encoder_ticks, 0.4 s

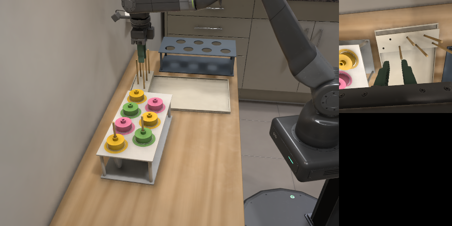R joints 23 48 49 0 83 -6, 624 -312 179, 1 1 -100, -29 -96 -1, 24. Torso joints 451. Base. Camera 695 778 737, -12 -79 -60, -99 16 -1
2312,2594,2602,2053,2993,1976,24,451,0,0,2048

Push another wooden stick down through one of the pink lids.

2328,2606,2582,2050,2999,1961,24,451,0,0,2048
